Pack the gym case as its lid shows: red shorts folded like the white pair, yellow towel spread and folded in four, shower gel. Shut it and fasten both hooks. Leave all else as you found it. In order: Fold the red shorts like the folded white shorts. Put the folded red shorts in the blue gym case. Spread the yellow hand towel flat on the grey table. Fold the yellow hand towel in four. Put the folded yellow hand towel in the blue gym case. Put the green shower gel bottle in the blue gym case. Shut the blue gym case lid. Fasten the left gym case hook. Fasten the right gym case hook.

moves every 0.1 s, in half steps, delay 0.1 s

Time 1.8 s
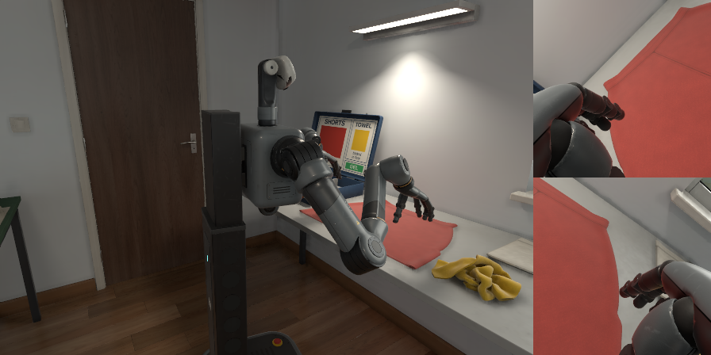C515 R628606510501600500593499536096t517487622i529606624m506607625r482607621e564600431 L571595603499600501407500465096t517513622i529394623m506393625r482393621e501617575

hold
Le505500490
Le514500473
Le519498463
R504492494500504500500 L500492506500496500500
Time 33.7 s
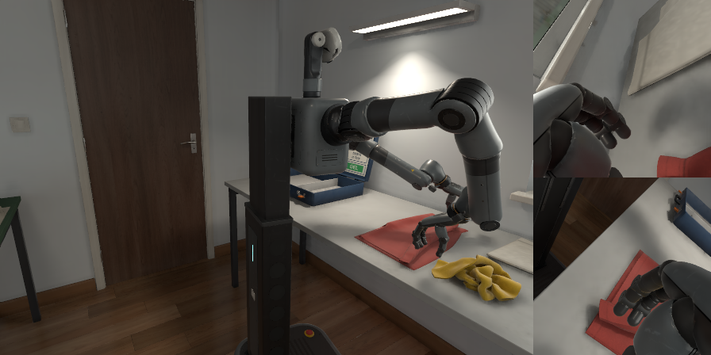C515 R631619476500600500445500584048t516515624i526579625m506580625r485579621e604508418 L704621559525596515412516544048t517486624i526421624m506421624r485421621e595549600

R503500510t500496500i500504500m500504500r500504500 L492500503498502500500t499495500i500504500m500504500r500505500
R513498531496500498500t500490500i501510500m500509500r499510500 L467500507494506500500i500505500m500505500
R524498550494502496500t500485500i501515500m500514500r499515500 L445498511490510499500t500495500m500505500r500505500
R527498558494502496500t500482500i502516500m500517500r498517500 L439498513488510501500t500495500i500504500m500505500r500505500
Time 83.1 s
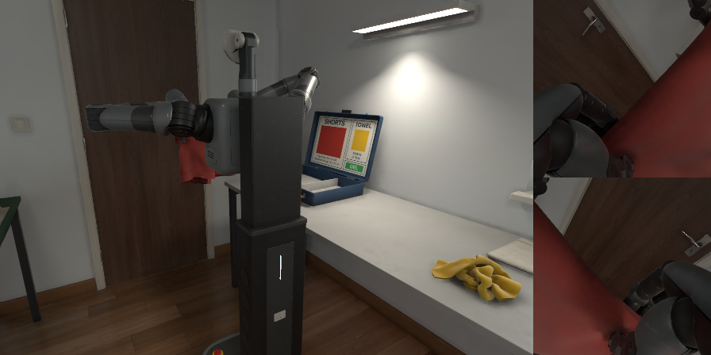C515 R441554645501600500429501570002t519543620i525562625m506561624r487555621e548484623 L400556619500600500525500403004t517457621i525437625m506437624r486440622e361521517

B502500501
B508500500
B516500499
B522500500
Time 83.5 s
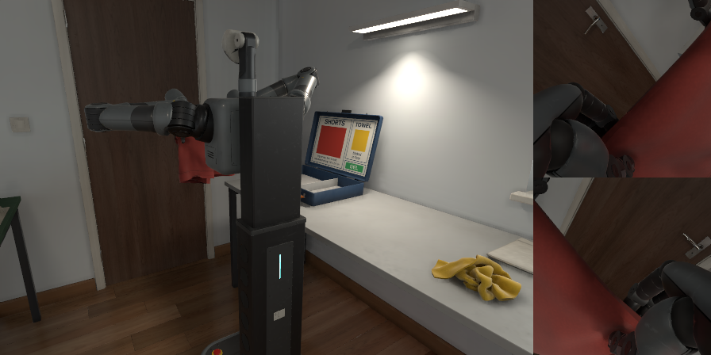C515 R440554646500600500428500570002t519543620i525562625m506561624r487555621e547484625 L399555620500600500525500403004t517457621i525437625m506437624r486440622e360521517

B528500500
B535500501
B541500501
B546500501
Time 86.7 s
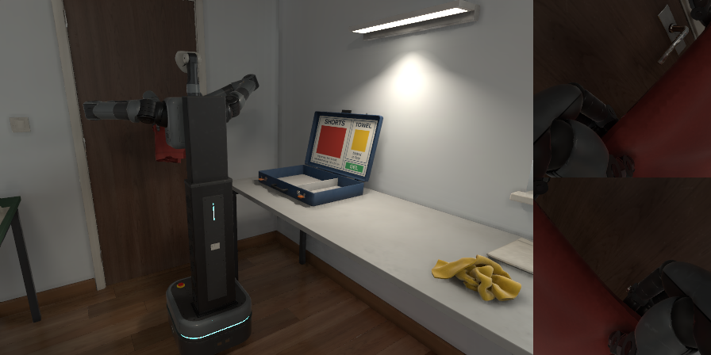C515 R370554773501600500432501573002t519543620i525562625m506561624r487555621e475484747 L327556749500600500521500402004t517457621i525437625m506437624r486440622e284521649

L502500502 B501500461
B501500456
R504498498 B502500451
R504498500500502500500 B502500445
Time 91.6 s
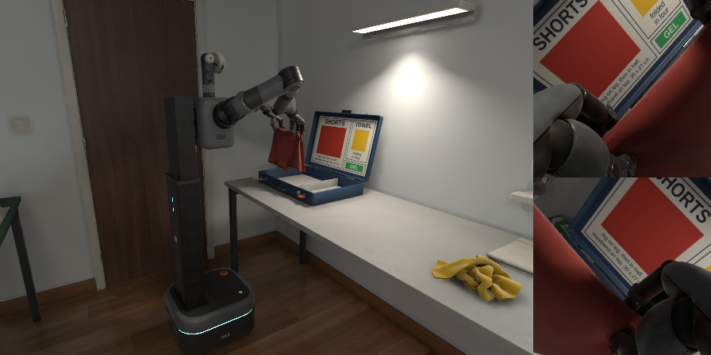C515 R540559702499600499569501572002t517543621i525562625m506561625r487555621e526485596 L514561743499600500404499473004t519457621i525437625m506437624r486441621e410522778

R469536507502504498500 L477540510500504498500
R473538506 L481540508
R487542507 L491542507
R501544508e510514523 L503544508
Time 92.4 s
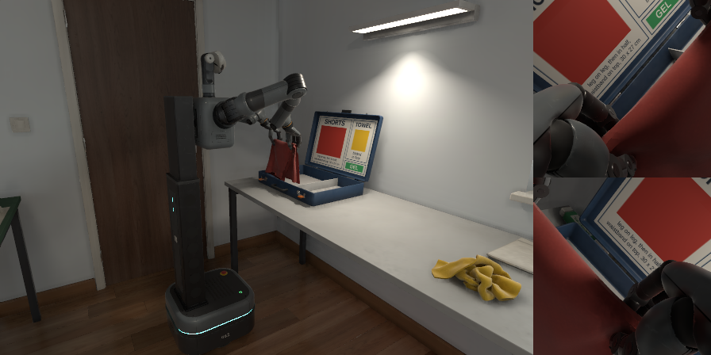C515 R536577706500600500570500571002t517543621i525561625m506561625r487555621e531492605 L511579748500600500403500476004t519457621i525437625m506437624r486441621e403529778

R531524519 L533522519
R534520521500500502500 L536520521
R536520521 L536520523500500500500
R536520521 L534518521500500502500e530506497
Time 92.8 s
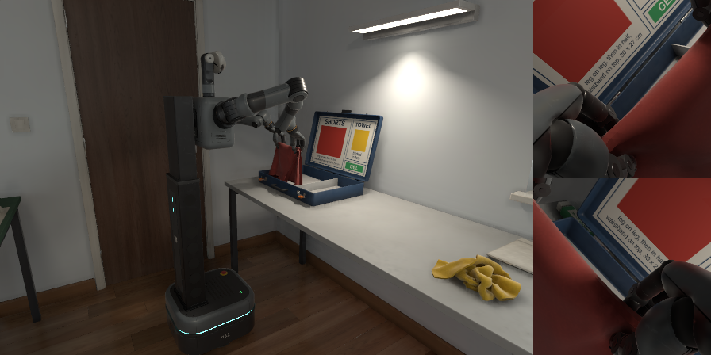C515 R544583711498600499570502571002t517543621i525561625m506561625r487555621e533496609 L519585752499600499403498476004t519457621i525437625m506437624r486441621e409533778

R534522521500500500500e504510528 L534520521498500502500e531508495
R532524521498500502500 L534522521e529510494
R534524521 L532526521
R534526521500502502500 L532526521500500502500
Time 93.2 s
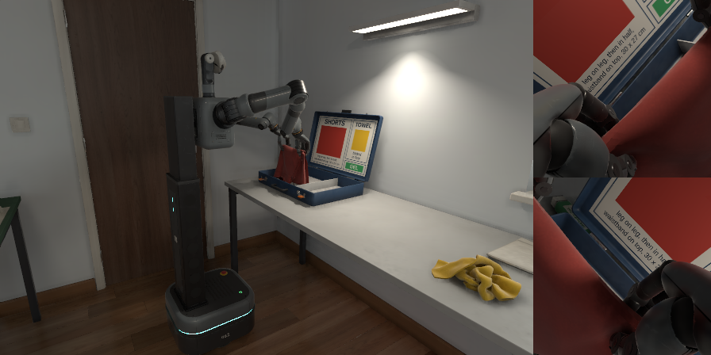C515 R552589716497600498570504571002t517543621i525561625m506561625r487555621e534500617 L527591757497600498403497476004t519457621i525437625m506437624r486441621e417536776

R533524519 L534522521
R533526517500500502500 L535522519498500500500
R531528519 L531528517498500500500
R529532518500500502500 L527532516500500502500
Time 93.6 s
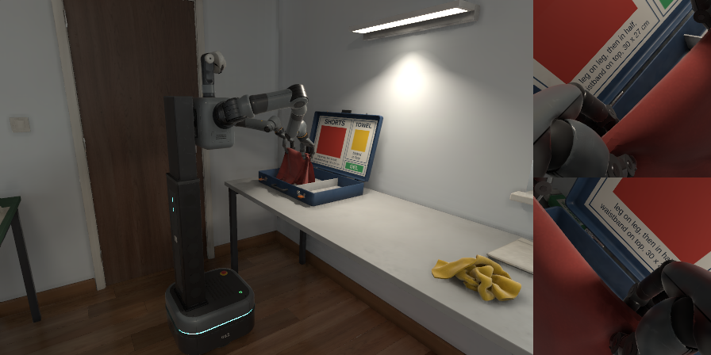C515 R559594720496600498570505571002t517543621i525561625m506561625r487555621e534503621 L534596761496600497403495476004t519457621i525437625m506437624r486441621e422538775

R527534516 L527534516500500502500
R525534514498500500500e499522532 L527534516
R525534514498500500500e497520534 L527534516498500500500
R525534516t503522489 L525534516
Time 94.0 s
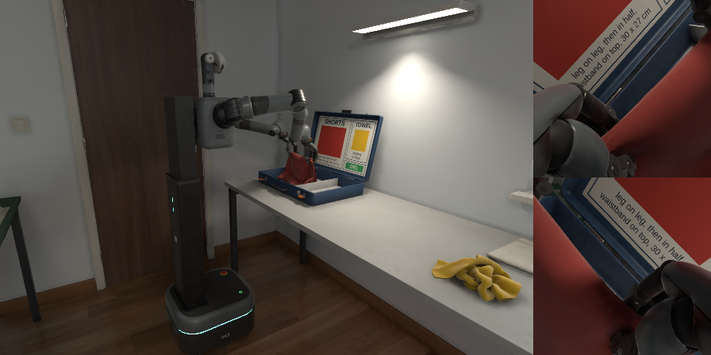C515 R565602724494600496570507571002t517543621i525561625m506561625r487555621e534510630 L540605765494600496403493476004t519457621i525437625m506437624r486441621e430542771

R525538514500500502500 L525536516500500500500
R525536514 L525536514500500502500
R523540512 L523538512
R519540512500502502500 L517540511
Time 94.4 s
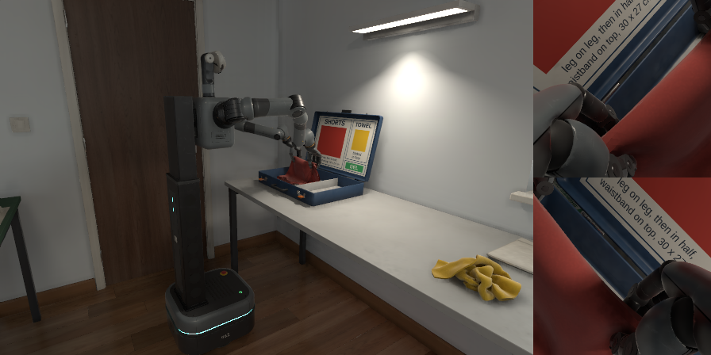C515 R570610727493600496570508571002t517543621i525561625m506561625r487555621e534515634 L545612768493600496403492476004t519457621i525437625m506437624r486441621e435544768

R517542509 L515540511500500500500
R515542509498500500500 L515542509498500502500
R515542509e488536529 L515542509
R515544509500500500500e486538529 L515544507
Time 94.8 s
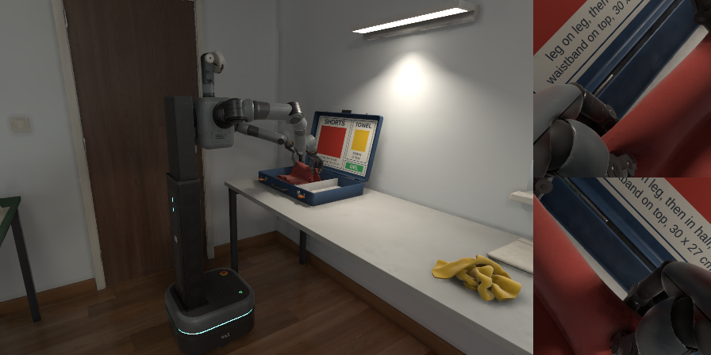C515 R574621729492600495570510571002t517543621i525561625m506561625r487555621e531525642 L549622771491599495403490476004t519457621i525437625m506437624r486441621e443549761

R510546505500500502500e484536523 L512544505500498500500
R504544502 L506542502500498502500
R502526500 L502526502
hold
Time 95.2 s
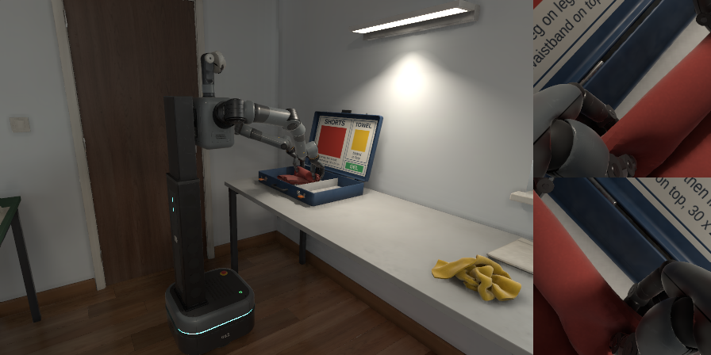C515 R576629730490599494570511571002t517543620i525561625m506561625r487555621e529531645 L551630772490599494404489475004t519457621i525437625m506437624r486441621e447552757

hold
hold
R500478500 L498480498500502498500
R500456498 L496456498e482478527
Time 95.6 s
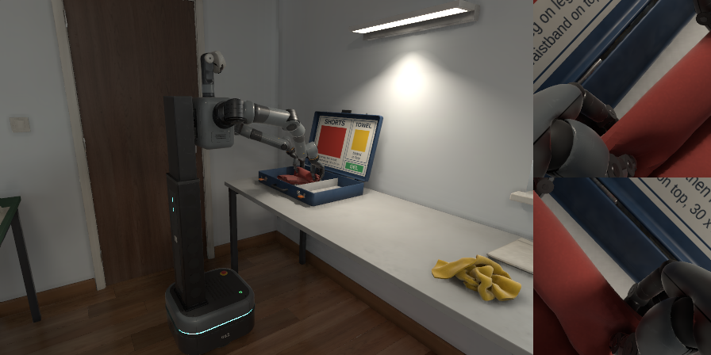C515 R576628730491599495570510571002t517543620i525561625m506561625r487555621e528532646 L551630772491599494404490476004t519457621i525437625m506437624r486441621e447552756

R493446493500500498500 L491446493500500498500e475474532
R483448489 L483448489500500498500
R477452486500500498500 L477452486
R475454486 L473454486500500498500
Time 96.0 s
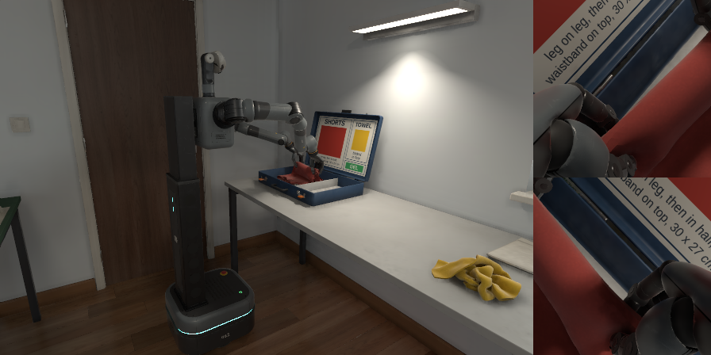C515 R574617729492600495570509571002t517543621i525561625m506561625r487555621e532524641 L548619770492600495403491476004t519457621i525437625m506437624r486441621e442548762

R473456484500500500500 L471458484
R473454484502500498500e508460471 L473458484502500498500
R473454484e504456470 L473456484
R471456484 L471454484
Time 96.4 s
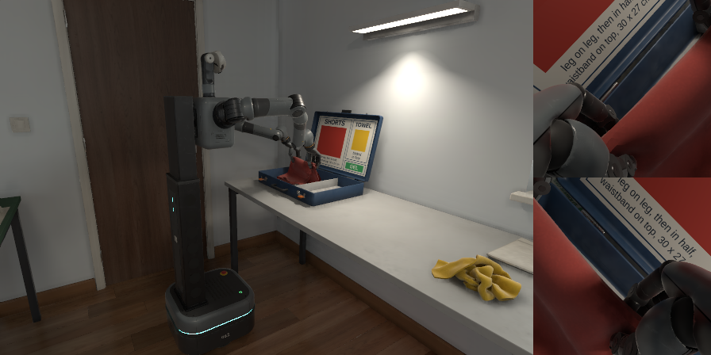C515 R568608725494600496571507571002t517543621i525561625m506561625r487555621e534515634 L543610766494600496403493476004t519457621i525437625m506437624r486441621e434545768

R471458484500500500500 L469456483500500500500
R469458483500500498500 L467460483500500498500
R469460481500500498500 L467462481500502498500
R468460479502500498500 L467460481
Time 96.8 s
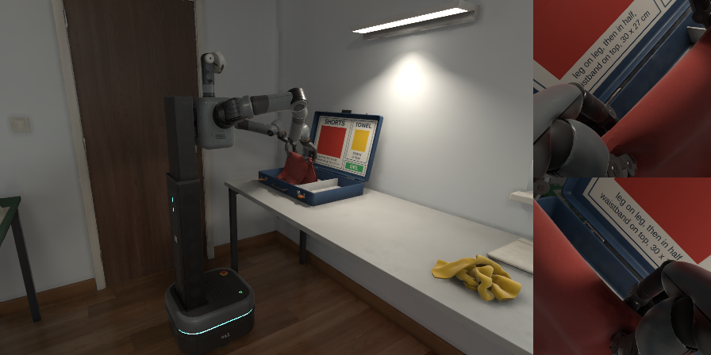C515 R561598721495600497571506570002t517543621i525561625m506561625r487555621e534506625 L535600762496600497403495476004t519457621i525437625m506437624r486441621e424540773

R468462479 L469460481502500498500e473476514
R469460481500500498500 L467460481
R469460481e494468475 L467460481
R469458481e492466475 L467462481500500500500
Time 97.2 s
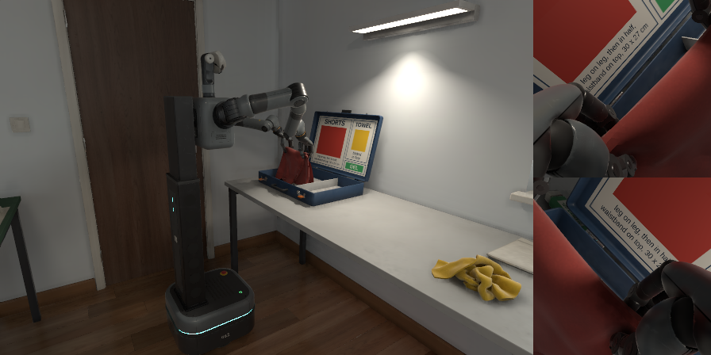C515 R554589717497600498571504571002t517543620i525561625m506561625r487555621e534500618 L528591758497600498403496476004t519457621i525437625m506437624r486441621e418536776

R468460479500500498500e492472473 L467462481500500498500
R468462479e492474471 L467462481502500498500
R468462479502500498500 L466462479502500498500
R468462479502500498500 L466462479
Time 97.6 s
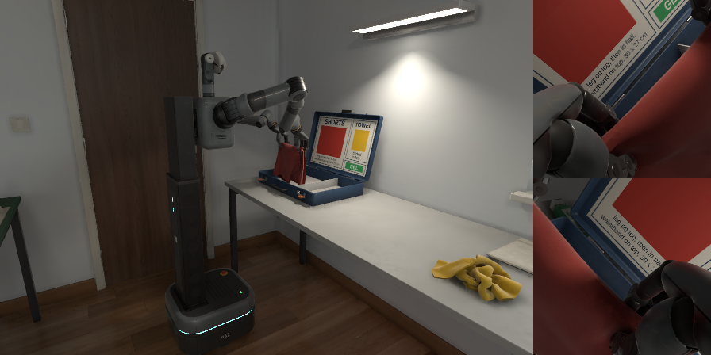C515 R548582713498600499571502570002t517543620i525561625m506561625r487555621e533495614 L522584754499600499403498475004t519457621i525437625m506437624r486441621e413533777

R468462479 L466462479500502498500
R466466479500500498500 L466464479
R462476477 L460478479502500500500
R458490474 L456494474
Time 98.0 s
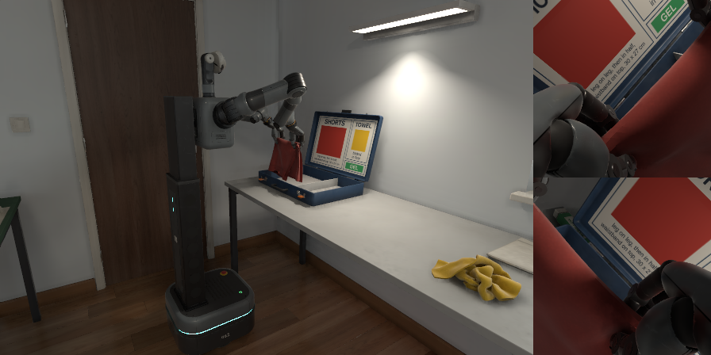C515 R539574708500600500571500571002t517543620i525561625m506561625r487555621e530491606 L513576749500600500403500476004t519457621i525437625m506437624r486441621e405528778

R454500472e493490483 L456500472500500500500
R458502474 L458502474
R473500484 L473502486
L490500495
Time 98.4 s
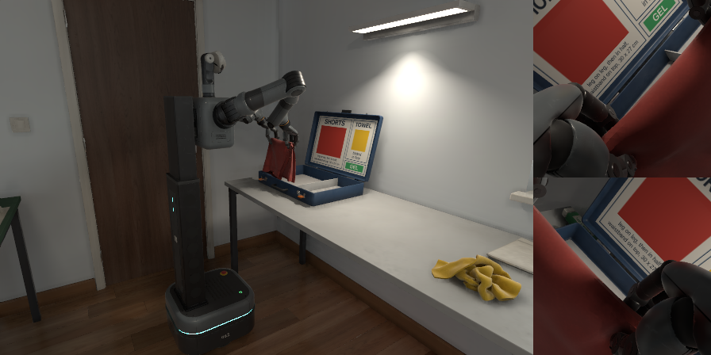C515 R531574703500600500571500571002t517543620i525561625m506561625r487555621e529490603 L505576744501600500403501476004t519457621i525437625m506437624r486441621e399526778

hold
hold
hold
hold
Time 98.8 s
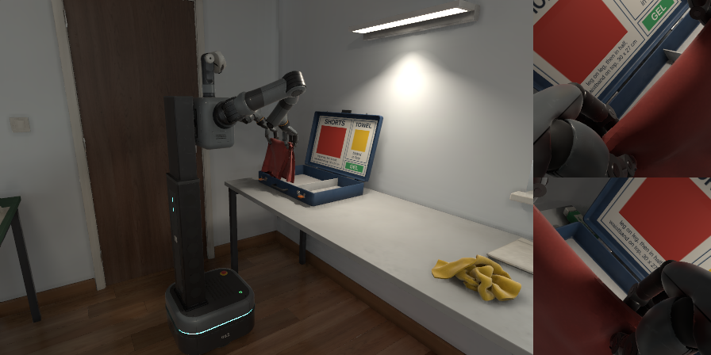C515 R531574703500600500571500571002t517543620i525561625m506561625r487555621e529490603 L505576744500600500403500476004t519457621i525437625m506437624r486441621e399526778

hold
hold
hold
hold
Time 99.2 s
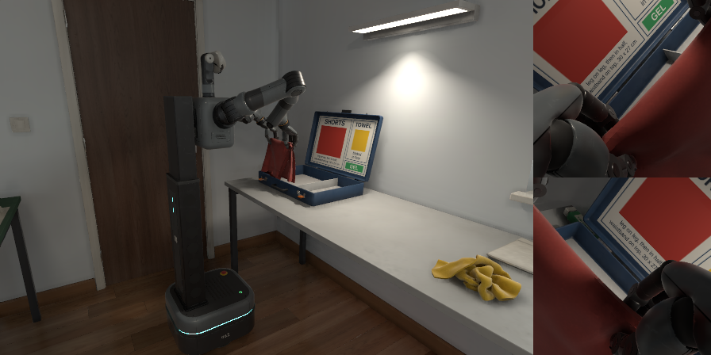C515 R531574703500600500571500571002t517543620i525561625m506561625r487555621e529490603 L505576744500600500403500476004t519457621i525437625m506437624r486441621e399526778

hold
hold
hold
hold
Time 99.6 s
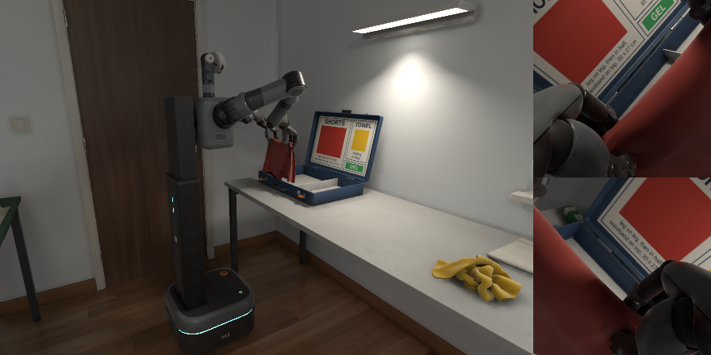C515 R531574703500600500571500571002t517543620i525561625m506561625r487555621e529490603 L505576744500600500403500476004t519457621i525437625m506437624r486441621e399526778

hold
hold
hold
hold
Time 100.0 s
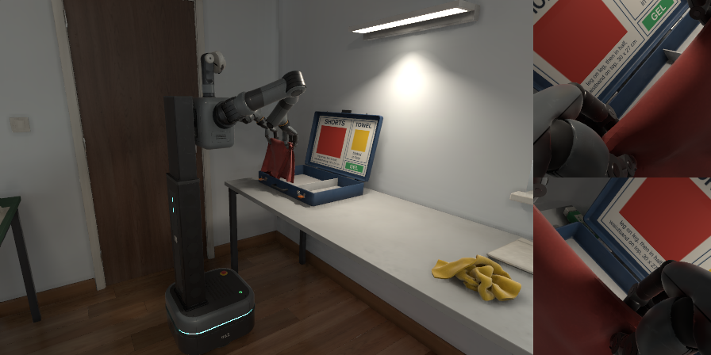C515 R531574703500600500571500571002t517543620i525561625m506561625r487555621e529490603 L505576744500600500403500476004t519457621i525437625m506437624r486441621e399526778

hold
hold
hold
hold
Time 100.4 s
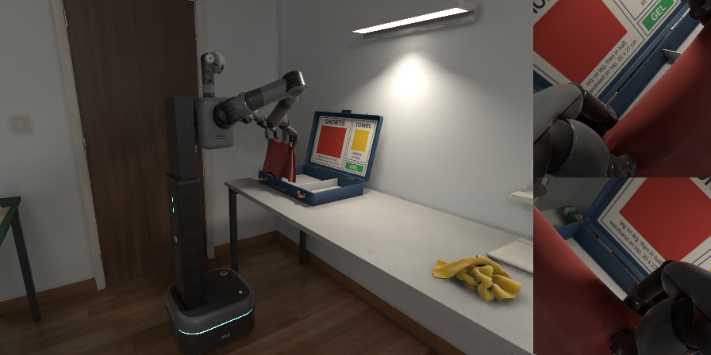C515 R531574703500600500571500571002t517543620i525561625m506561625r487555621e529490603 L505576744500600500403500476004t519457621i525437625m506437624r486441621e399526778

hold
hold
hold
hold
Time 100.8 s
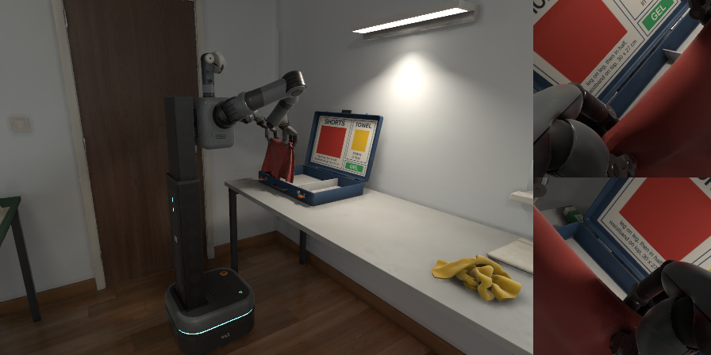C515 R531574703500600500571500571002t517543620i525561625m506561625r487555621e529490603 L505576744500600500403500476004t519457621i525437625m506437624r486441621e399526778

hold
hold
hold
hold
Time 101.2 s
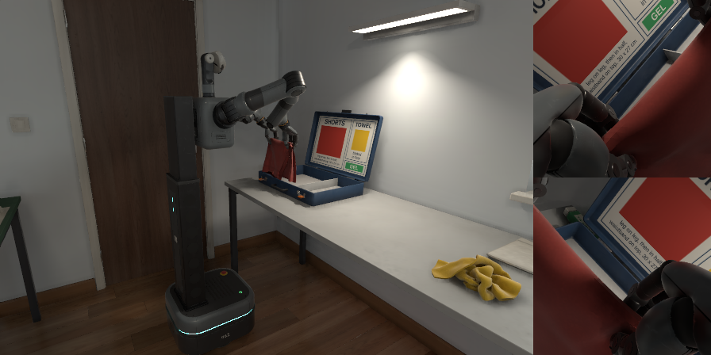C515 R531574703500600500571500571002t517543620i525561625m506561625r487555621e529490603 L505576744500600500403500476004t519457621i525437625m506437624r486441621e399526778

hold
hold
R502518500 L504516502
R506536500500498500500 L510534505
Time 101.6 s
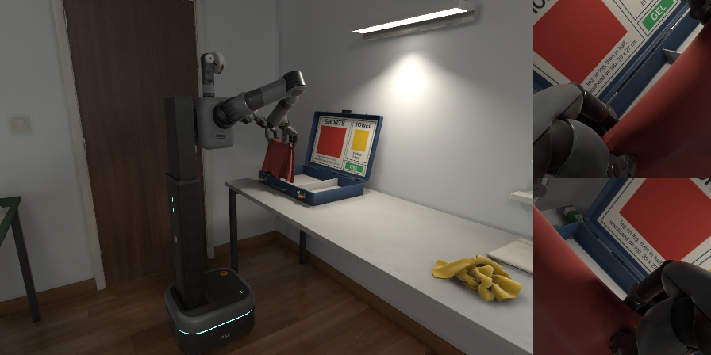C515 R531575703500600500571500571002t517543620i525561625m506561625r487555621e529490603 L505577744500600500403500476004t519457621i525437625m506437624r486441621e399526778

R516538505 L517538509
R525532512 L525532514
R527530516 L529530518
R527528516 L527528518
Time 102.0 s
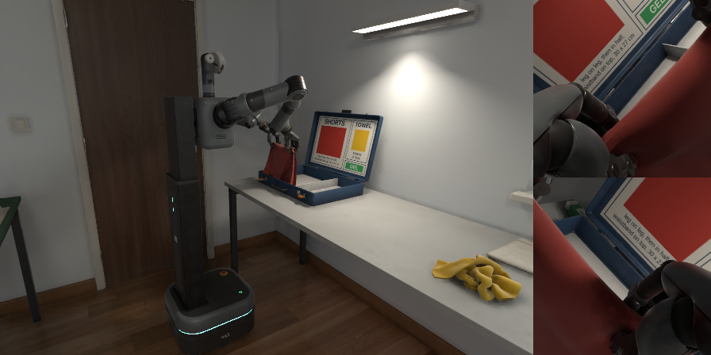C515 R535584705500600499570501571002t517543620i525561625m506561625r487555621e532496607 L510586747500600500403500476004t519457621i525437625m506437624r486441621e403532778

R527528516 L527528516e522512498
R529528516 L527528516500498500500
R529530516e506516523 L529528516
R529530516500500502500e506516521 L527528516500500502500
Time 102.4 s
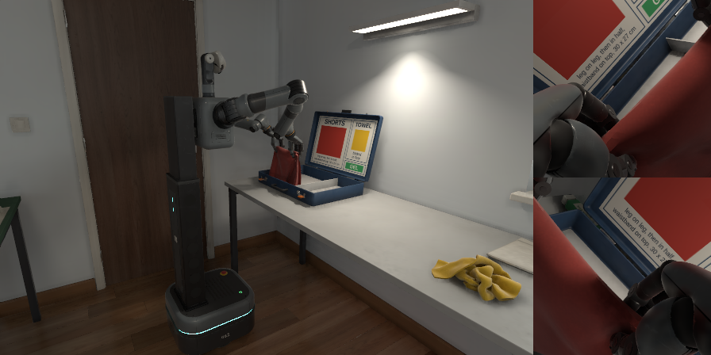C515 R542590709500600499570501571002t517543620i525561625m506561625r487555621e534500611 L516592750499600500403499475004t519457621i525437625m506437624r486441621e408536777

R527530516e506520521 L527528518
R527530516e504518522 L527528516498500500500
R527530516 L527530516498500500500
R527528516500500502500 L525530516
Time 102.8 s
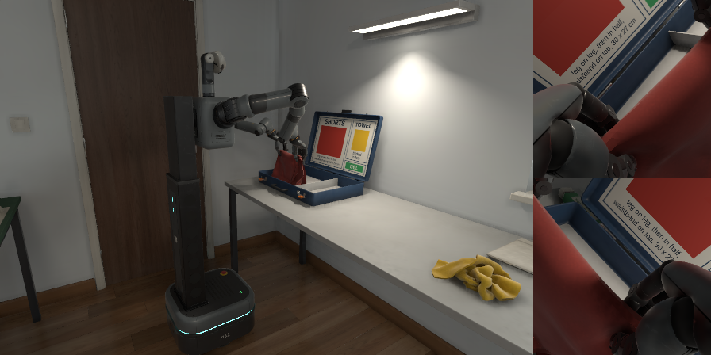C515 R547596712498600499570502571002t517543620i525561625m506561625r487555621e535503615 L522598754498600499403498475004t519457621i525437625m506437624r486441621e412538776

R527530516 L527530516500500502500
R527530516 L527530516
R527530516500500502500 L527528516498500500500
R525528514 L525526514498500500500
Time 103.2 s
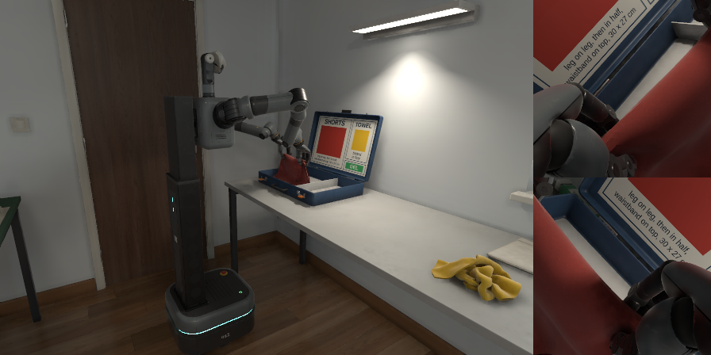C515 R554604716496600498570504571002t517543620i525561625m506561625r487555621e535509621 L528606758497600498403496476004t519457621i525437625m506437624r486441621e419543774

R513516507 L513516509
R504504502 L504504502
hold
hold
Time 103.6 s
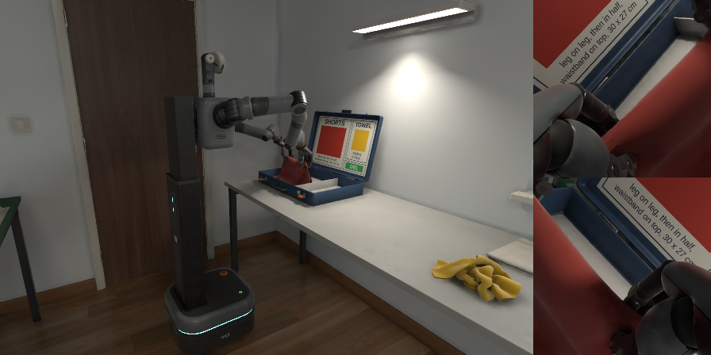C515 R555607718496600498570504571002t517543620i525561625m506561625r487555621e536511623 L530608759496600498403496476004t519457621i525437625m506437624r486441621e421544773

hold
hold
hold
hold
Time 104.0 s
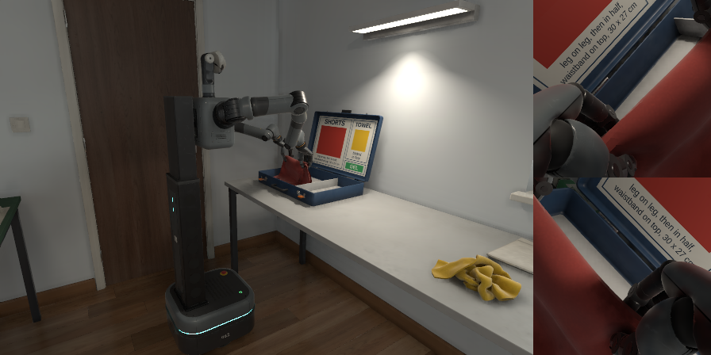C515 R555606718496600498570504571002t517543620i525561625m506561625r487555621e536511623 L530608759497600498403496476004t519457621i525437625m506437624r486441621e421544773

R510510505 L509510507
R521522512498502502500 L521520514500500502500
R527528516e498516530 L527526516
R529528516e496512530 L529528518498500502500
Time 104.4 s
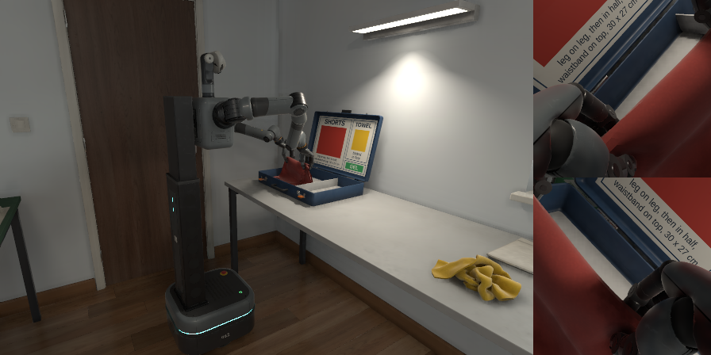C515 R558609719496600497571505571002t517543620i525561625m506561625r487555621e535512625 L533611761496600498403495476004t519457621i525437625m506437624r486441621e423545772

R525528514500500500500e496516528 L527528516
R523526514500500502500e496522524 L523526514
R525524514 L525522514500500500500
R527526514 L525526516
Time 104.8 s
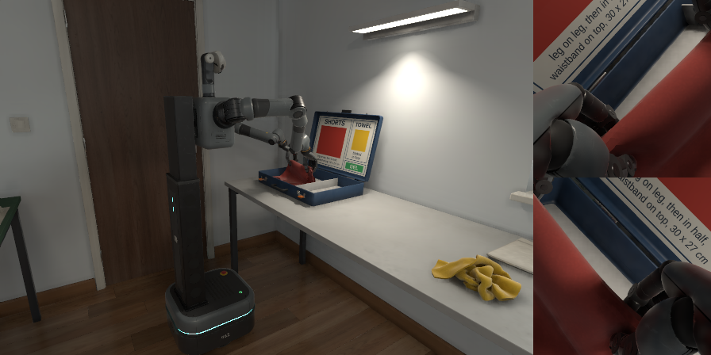C515 R565616723494600497570507571002t517543620i525561625m506561625r487555621e534518633 L539618765494600496403493476004t519457621i525437625m506437624r486441621e431548768

R527526516498500500500 L527526516500500502500
R525528516498502502500 L525528516
R527526514498502502500 L527524516498500502500
R527526514498500502500 L527524514
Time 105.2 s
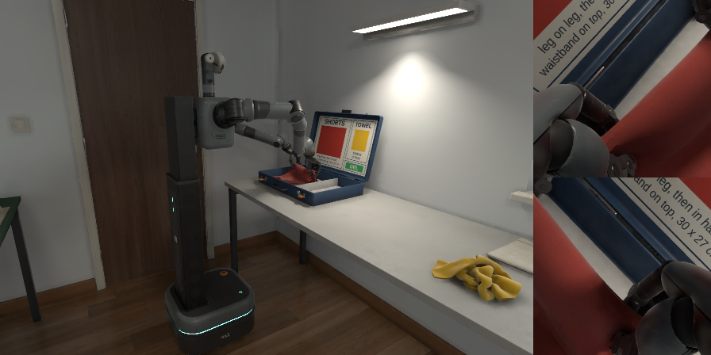C515 R571622727493600495571509570002t517543620i525561625m506561625r487555621e532523640 L545624768492600495403491476004t519457621i525437625m506437624r486441621e439549764

R527526514 L527524514500500502500
R527526516500500502500 L527526516500500502500
R527526516 L527524516
R525526514 L525524516498500500500
